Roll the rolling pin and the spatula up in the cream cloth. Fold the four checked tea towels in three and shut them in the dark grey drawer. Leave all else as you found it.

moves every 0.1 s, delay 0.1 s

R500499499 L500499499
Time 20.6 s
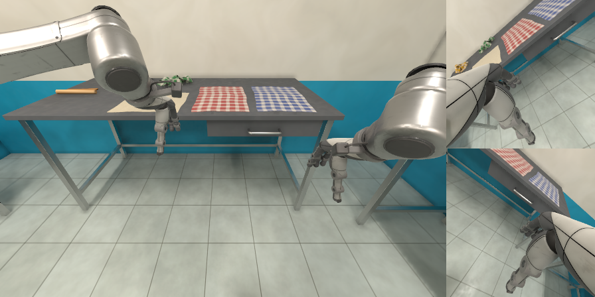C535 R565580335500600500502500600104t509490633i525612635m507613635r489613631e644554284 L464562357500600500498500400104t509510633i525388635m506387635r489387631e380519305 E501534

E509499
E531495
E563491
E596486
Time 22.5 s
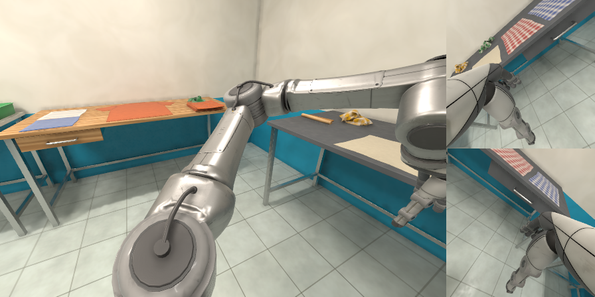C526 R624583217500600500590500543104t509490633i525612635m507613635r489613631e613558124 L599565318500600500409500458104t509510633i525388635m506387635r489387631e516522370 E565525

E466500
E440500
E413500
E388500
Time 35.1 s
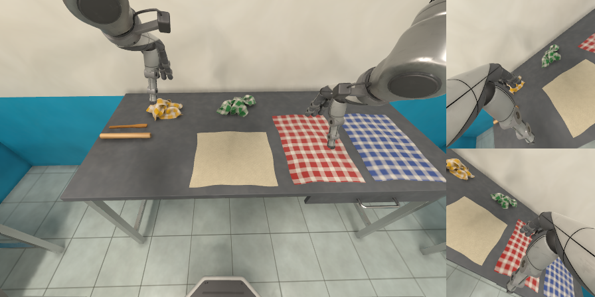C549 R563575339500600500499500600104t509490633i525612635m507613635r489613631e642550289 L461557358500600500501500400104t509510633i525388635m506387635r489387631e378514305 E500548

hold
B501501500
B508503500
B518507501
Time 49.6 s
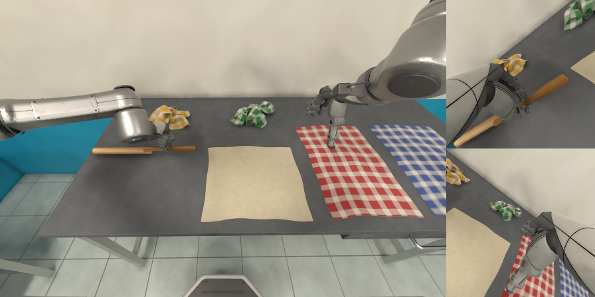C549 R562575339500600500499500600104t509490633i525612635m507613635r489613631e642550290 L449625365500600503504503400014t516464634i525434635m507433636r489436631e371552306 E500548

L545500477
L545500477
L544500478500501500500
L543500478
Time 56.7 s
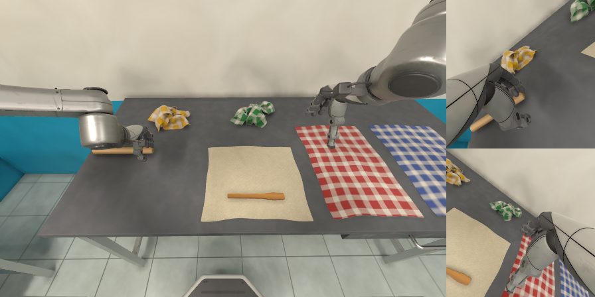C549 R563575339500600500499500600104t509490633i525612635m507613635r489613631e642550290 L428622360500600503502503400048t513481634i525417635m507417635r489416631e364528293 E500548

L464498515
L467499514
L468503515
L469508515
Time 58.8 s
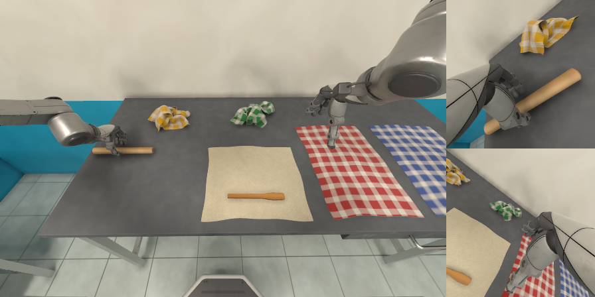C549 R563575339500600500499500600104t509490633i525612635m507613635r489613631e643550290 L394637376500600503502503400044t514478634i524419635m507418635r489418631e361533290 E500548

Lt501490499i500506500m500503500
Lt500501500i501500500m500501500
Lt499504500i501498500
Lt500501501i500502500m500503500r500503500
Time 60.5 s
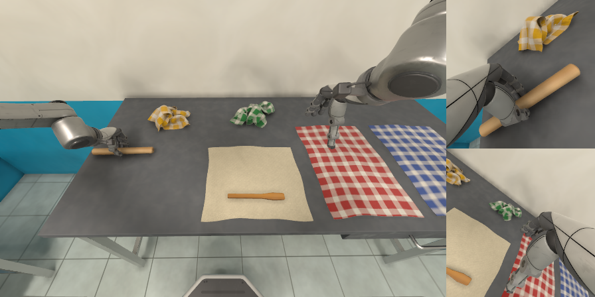C549 R563575339500600500499500600104t509490633i525612635m507613635r489613631e643550290 L394640376500600504502504400024t515470634i525430635m507430635r489431631e361535291 E500548

Lt501486497
Lt501486496
Lt501486496
Lt501486496
Lt501486496
Lt501486496
Lt501486496
Lt501486496
Lt501486496
Lt501486496
Lt501486496
Lt500486496
Lt500486497
Lt500486497
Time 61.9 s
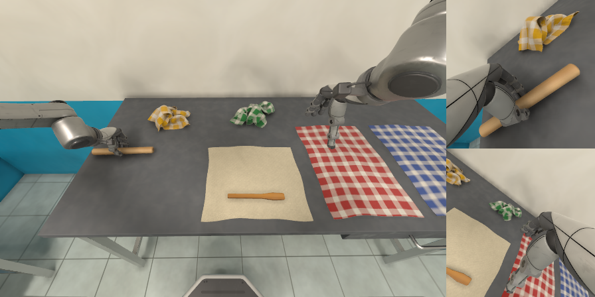C549 R563575339500600500499500600104t509490633i525612635m507613635r489613631e643550290 L394640376500600504502504400024t515470634i525430635m507430635r489431631e361535291 E500548

Lt500486496
Lt500486496
Lt500486496
L501499499t500486496
L502499499t500486496
Lt500486496
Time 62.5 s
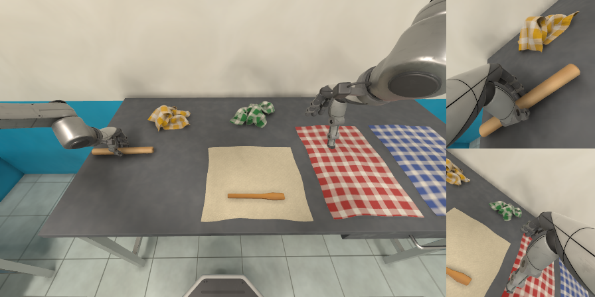C549 R563575339500600500499500600104t509490633i525612635m507613635r489613631e643550290 L394640376500600504502504400024t515470634i525430635m507430635r489431631e361535291 E500548

Lt500486496
Lt500486496
L500498499t500486496
L500495499t500486496
L501491499t500486496
L501487498t500486497
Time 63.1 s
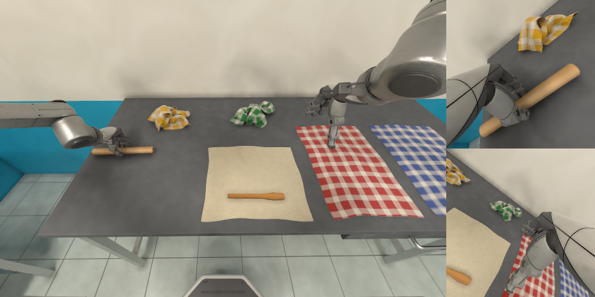C549 R563575339500600500499500600104t509490633i525612635m507613635r489613631e643550290 L394639376500600504502504400024t515470634i525430635m507430635r489431631e361534290 E500548

L502485498t500486497
L507483495t500486496
L515482493t500486496
L522481489t500486496
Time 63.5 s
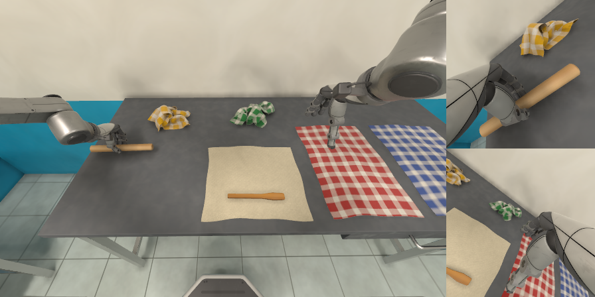C549 R563575339500600500499500600104t509490633i525612635m507613635r489613631e643550290 L396633375500600504502504400024t515470634i525430635m507430635r489431631e360531288 E500548

L527481487t500486496
L525483488t500486496
L521487489t500486496e503493503
L512493493t500486496m499505498
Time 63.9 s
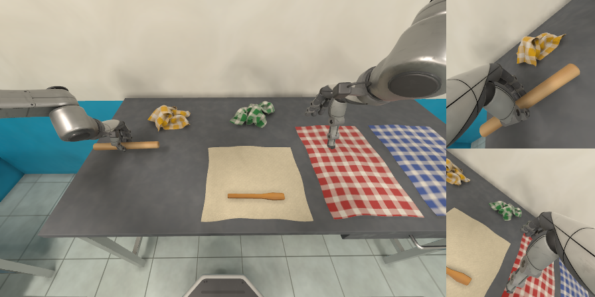C549 R563575339500600500499500600104t509490633i525612635m507613635r489613631e642550290 L405626371500600504502504400024t515470634i525430635m507430635r489431631e360528287 E500548

Lt500486496
Lt500486496
Lt499486496
L502498499t499486497
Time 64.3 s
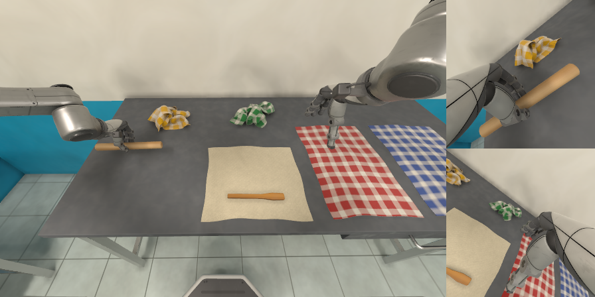C549 R563575339500600500499500600104t509490633i525612635m507613635r489613631e643550290 L408625369500600504502504400024t515470634i525430635m506430635r489431631e361527287 E500548

L510498497t499486497
L518499494499500500500t499486496
L525499492t499486496
L529499492t499486496
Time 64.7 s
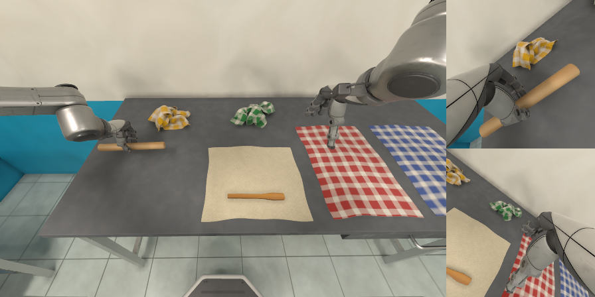C549 R563575339500600500499500600104t509490633i525612635m507613635r489613631e643550290 L412625368500600503502503400024t515470634i525430635m506430635r489431631e361527289 E500548

L533499490499501500500t499486496
L537499489t499486496
L541499488t499486496e518503525
L542499488t499486496
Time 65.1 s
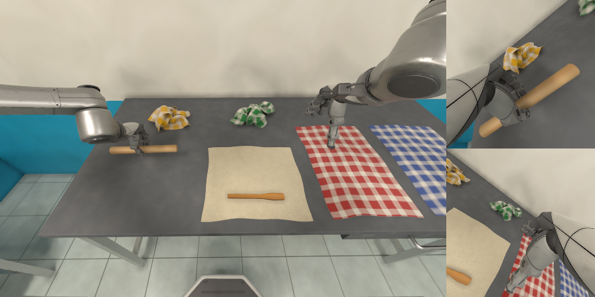C549 R563575339500600500499500600104t509490633i525612635m507613635r489613631e643550290 L426625365500600502501502400024t515470634i525430635m506430635r489431631e365529295 E500548

L544499487499501501500t499486496
L547499486t499486496
L548499486t499486496
L549499486499500500500t499486497m500504499
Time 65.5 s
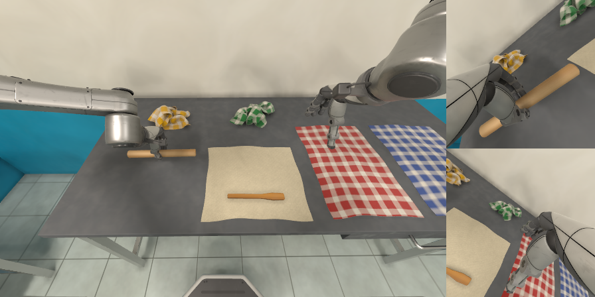C549 R563575339500600500499500600104t509490633i525612635m507613635r489613631e642550290 L445625359499600501500501400024t515470634i525430635m506430635r489431631e374531307 E500548

L550499486t498486497e539505533
L550499486499501500500t498486496e541506531
L549499485t498486496e542509528
L548499485499501500500t498486496e542510525
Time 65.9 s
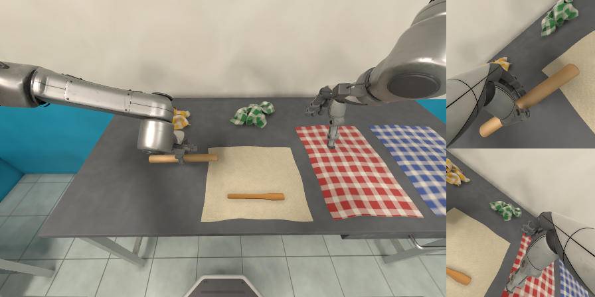C549 R562575339500600500499500600104t509490633i525612635m507613635r489613631e642550290 L467625354499600500500500400024t515470634i525430635m506430636r489431631e390534320 E500548

L546499486t498486496m500505498e546508523
L545500487499500500500t498487496e544508520
L543500487t498487496
L540500487499501500500t498486496
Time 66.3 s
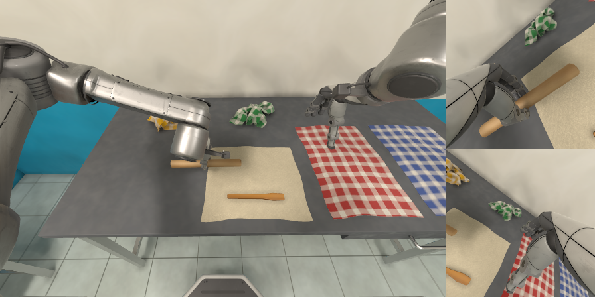C549 R562575339500600500499500600104t509490633i525612635m507613635r489613631e642550290 L487625348499600498500498400024t515470634i525430635m506430635r489431631e409537331 E500548

L537499488t498486496
L534500488t498486496
L530500490t498486496
L527500491499501500500t498486496
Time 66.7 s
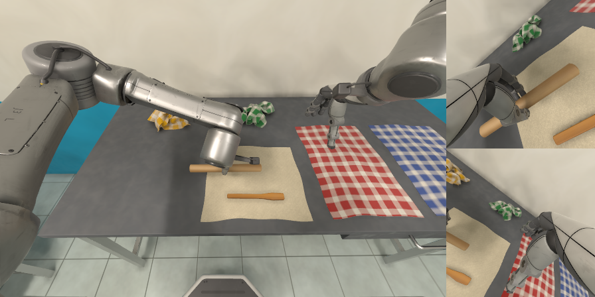C549 R562575339500600500499500600104t509490633i525612635m507613635r489613631e642550290 L504625343498600497499497400024t515470634i525430635m506430635r489431631e426540335 E500548

L524501491t498486496
L522504491t498486496
L520508492t498487496
L519511492t497487496
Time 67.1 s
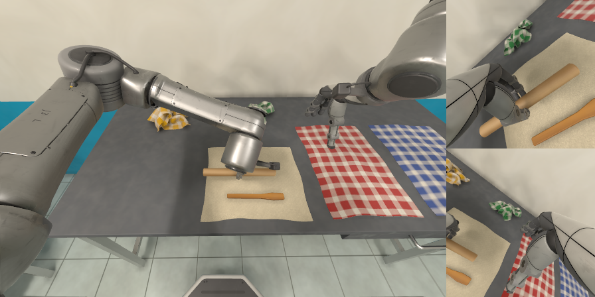C549 R562575339500600500499500600104t509490633i525612635m507613635r489613631e642550290 L515627340498600496498496400024t515470634i525430635m506430635r489431631e437543337 E500548

L518513492t497486497
L517514492t497486497
L516514493t497486497
L514513494t497486496
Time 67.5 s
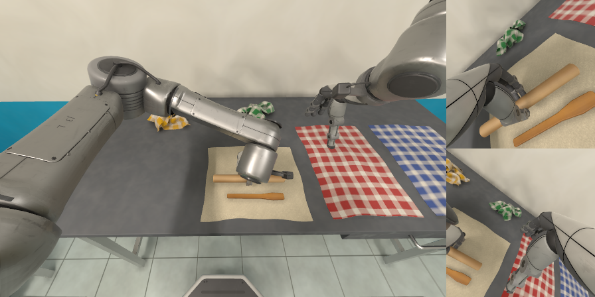C549 R562575339500600500499500600104t509490633i525612635m507613635r489613631e642550290 L523633337498600496498496400024t515470634i525430635m506430635r489431631e447548337 E500548

L510510495t497486496
L507507496t497486496
L503503498t497486496
Lt497486496
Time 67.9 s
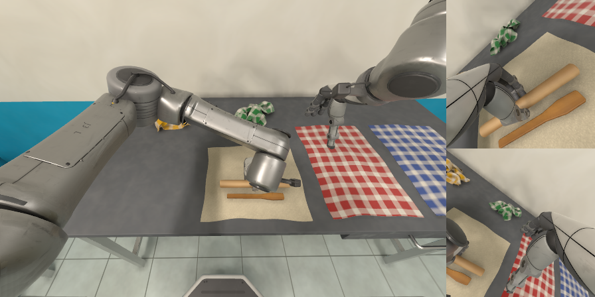C549 R562575339500600500499500600104t509490633i525612635m507613635r489613631e642550290 L528638335498600496498496400024t515470634i525430635m506430635r489431631e453552336 E500548

L499499499t497486496
Lt497486496
Lt497486496
Lt497486496
Lt497486496
L498499499t497487496
Lt497487496
Lt497486496
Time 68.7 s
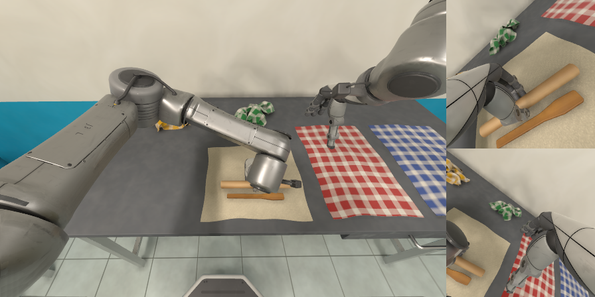C549 R562575339500600500499500600104t509490633i525612635m507613635r489613631e642550290 L529638335498600496498496400024t515470634i525430635m506430635r489431631e453553336 E500548

Lt496486496
Lt496486496
Lt496487496
L499501498t496487496
L499502497t496487496
Lt496486497
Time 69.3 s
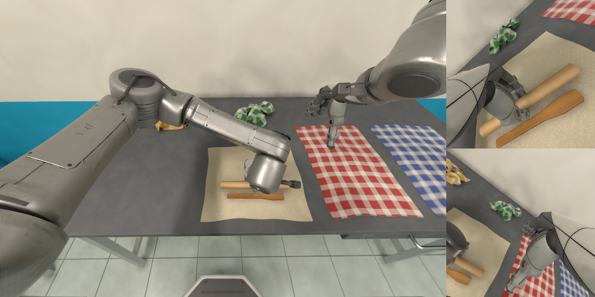C549 R562575339500600500499500600104t509490633i525612635m507613635r489613631e642550290 L528639335498600496498496400024t515471634i525430635m506430635r489431631e453553336 E500548

Lt496486497
Lt496486497
Lt496486496
Lt498493498i500504499m500502499r500501500
Lt500500499i500501500m500501500r500501500
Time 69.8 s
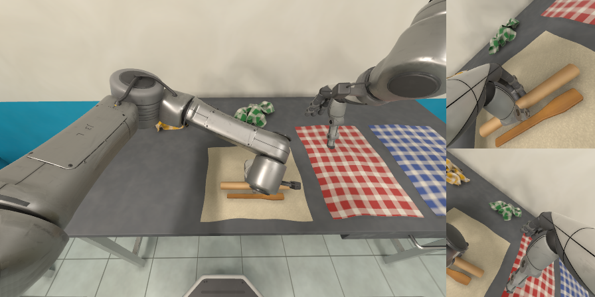C549 R562575339500600500499500600104t509490633i525612635m507613635r489613631e642550290 L528639334498600496498496400024t515471634i525430635m506430635r489431631e453553336 E500548

Lt500501500i500499500m500499500r500499500
hold
Lt500500501i500498500m500498500r500498500
Lt500501500r500498500
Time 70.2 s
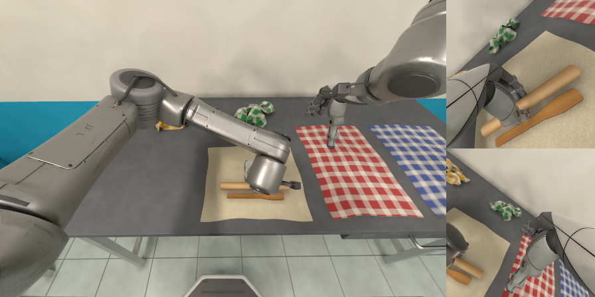C549 R562575339500600500499500600104t509490633i525612635m507613635r489613631e642550290 L528639334498600496498496400028t515473634i525429635m506429635r489430631e453553336 E500548

Lt499504500i500496500m500496500r500495500
Lt500503500i500496500m500495500r500494500
hold
hold
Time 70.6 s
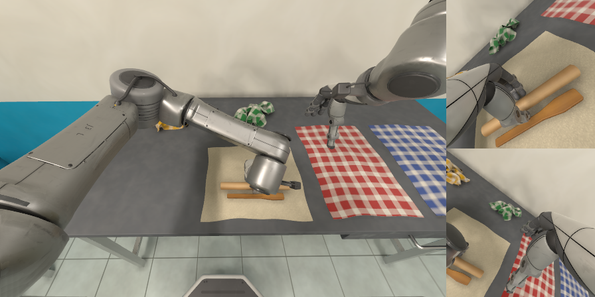C549 R562575339500600500499500600104t509490633i525612635m507613635r489613631e642550290 L528639334498600496498496400034t514475634i525425635m506425635r489425631e453553336 E500548

Li500499500
hold
L499496499
L499491499t500499500
L499487499
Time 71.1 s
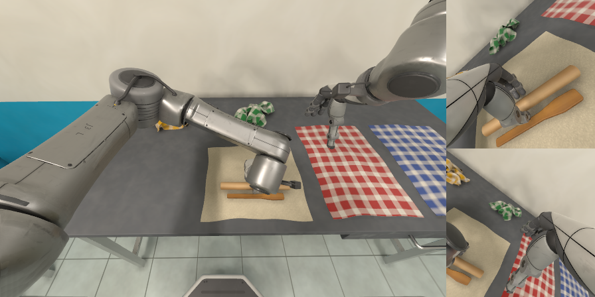C549 R562575339500600500499500600104t509490633i525612635m507613635r489613631e642550290 L528638334498600496498496400037t514476634i525423635m506423635r489423631e453553336 E500548

L499486499
L499487499
L499487499
L500489499
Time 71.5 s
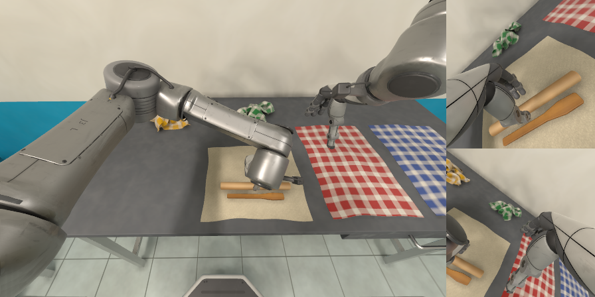C549 R562575339500600500499500600104t509490633i525612635m507613635r489613631e642550290 L528633334498600497498496400036t514475634i525423635m506423635r489423631e452549336 E500548

L499494499
L499498499
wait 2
Rm500499500
Ri497500500m499484499r500491501
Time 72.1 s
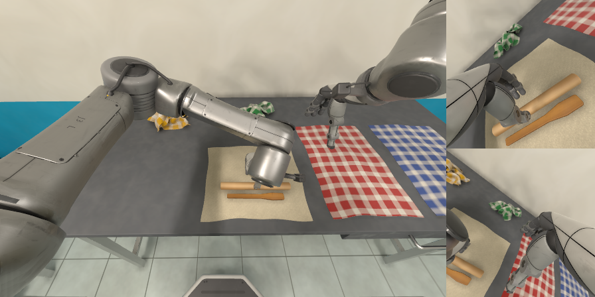C549 R562575339500600500499500600104t509490633i525612635m507613635r489613631e642550290 L529630334498600496498496400036t514475634i525423635m506423635r489423631e452547336 E500548

Ri494500500m498457486r499460495
Ri493500499m500442461r500435467
Ri495500499m501456450r500446446
Rm502481463r502476453
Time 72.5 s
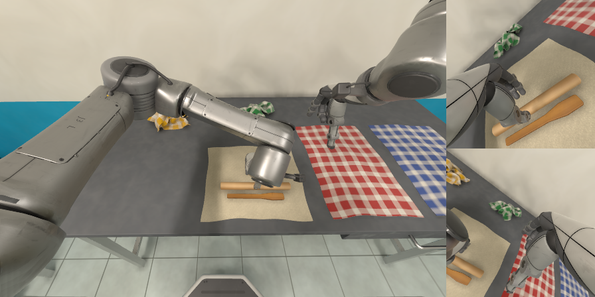C549 R562575339500600500499500600078t509490633i518612634m505556607r487554611e642550290 L529630334498600496498496400036t514475634i525423635m506423635r489423631e452547336 E500548

Rr501496477
Rm500500495r501500491
Rr500500495
hold
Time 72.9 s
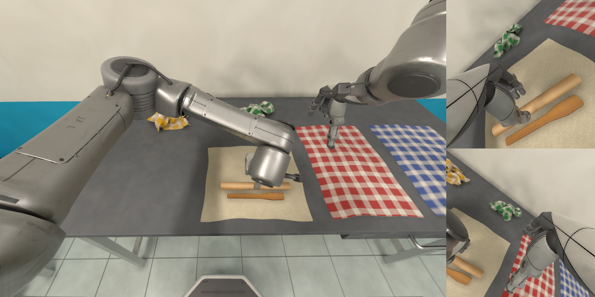C549 R562575339500600500499500600074t509490633i517612634m506547580r489543574e642550290 L529630334498600496498496400036t514475634i525423635m506423635r489423631e452547336 E500548

hold
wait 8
R499504497502494499500t501504501i500497502 L496497498501503500500
R498509494503487499500i500493502 L492494497502507500500
R498513492504484499500t501506500 L489491496503509500500
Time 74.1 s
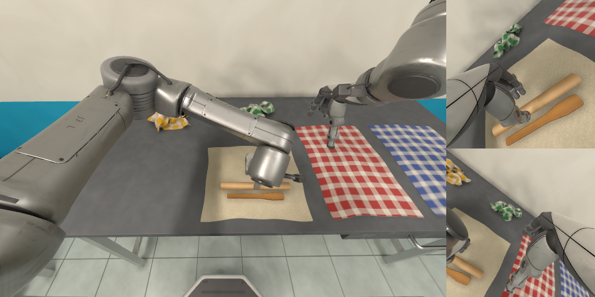C549 R562576339500600501496499600072t509491633i517612634m506547580r489543572e642550289 L528630334498600497496497400036t514475634i525423635m506423635r489423631e452547336 E500548

R498516491504485499500t500504501i500494501 L488489495503509500500
R498519490504485499500t500518502i500481502m500500498r500501498 L486488495503509499500
R498521490504485499500t500501500i499499500m500499500r500501500 L484488495503510499500
R498521490504485499500t500500499i499501499 L483488495502510500500e479490499
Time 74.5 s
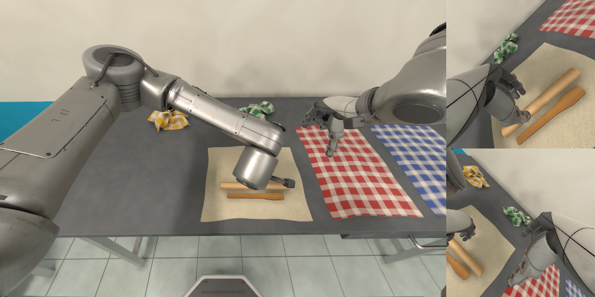C549 R562583336501600507473494596057t510500635i517599637m506548580r489543571e647553279 L523626333498600502483501402036t514475634i525423635m506423635r489423631e445542337 E500548

R498522490504485499500t500499498i500503498m500500501r500500501 L483488495502509500500e478489499
R498521490504485499500t501506499i500494499 L483489495502509500500e479490498
R497520490504484498500t501509500i500492500 L483490494503509500500
R497520491503484498500t501504500i500495500 L482494494502509500500
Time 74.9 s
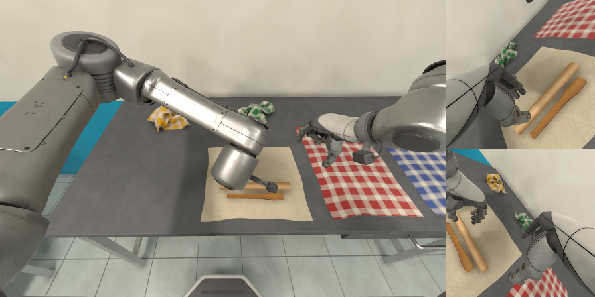C549 R561593333501599513452489587051t511504634i516597635m506547580r489544571e651556268 L516621331499600506469505405036t514475634i525423635m506423635r489423631e436536337 E500548

R497518493503485499500t501504500i500496500 L483495495502509500500
R495516493504487498500t500503500i500496500 L483498495504511502500
R493514493505489496500t501503500i500495500 L484499495506513504500
R490514493506489496500t500503500 L484500494506514505500
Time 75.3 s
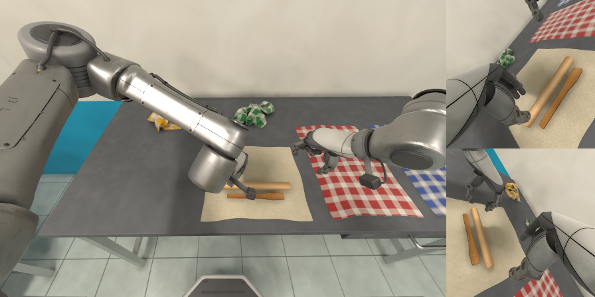C549 R560601330500598519433486573042t512510634i516590636m506547580r489544571e653558262 L509619330499599511455509411036t514475634i525423635m506423635r489423631e427532335 E500548

R487514493505489496500i500497500 L483501494506514505500
R484514494505490495500t500502500 L481502494506514505500
R482514494506490495500t500502500i500498500e496508514 L481502494506514505500
R480513493506489496500t500502500e495500516 L481502493506514506500
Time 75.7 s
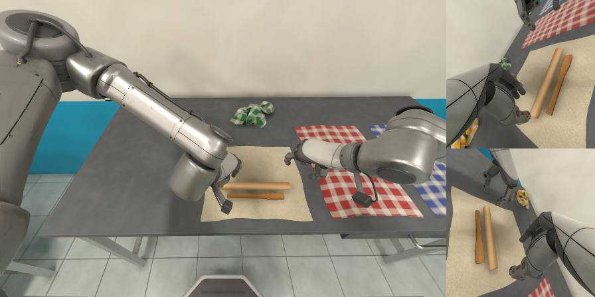C549 R555607328503596527422486560037t512513634i516586636m506547580r489544571e652564264 L502620328495598520436513424036t514475634i525423635m506423635r489423631e422529334 E500548

R479513493505489496500t500502500i500498500e494499520 L480502493506514506500
R477513494505489496500t500503500e491502525 L480503493506514505500
R476512494505489495500i500498500e490505527 L480503494506514505500
R476511494505489495500t501503500e488504527 L481503494506514505500e479501492
